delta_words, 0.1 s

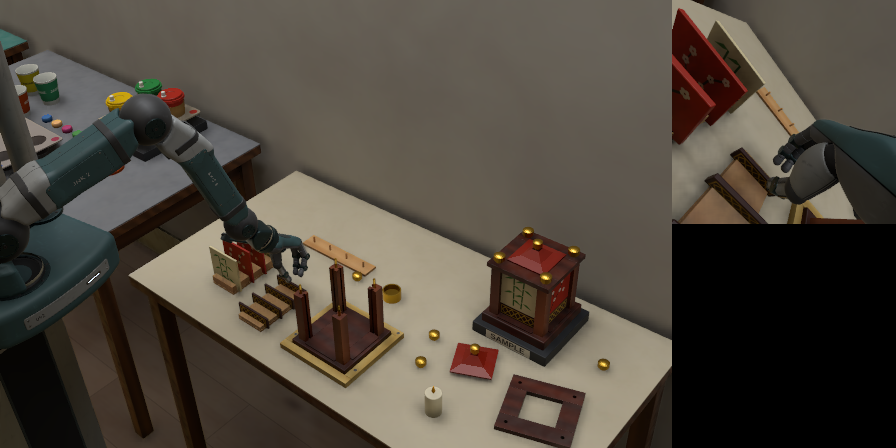R -190 1295 1586, 13 98 -13, 67 1 74, 17, tips 15 32 124, 24 63 125, 6 63 125. Base. Camera 1361, -4 59 81, 100 7 0

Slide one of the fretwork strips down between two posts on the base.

R down 3 tipaway 0 open 1t499499500i500500500m500500500 B500500500
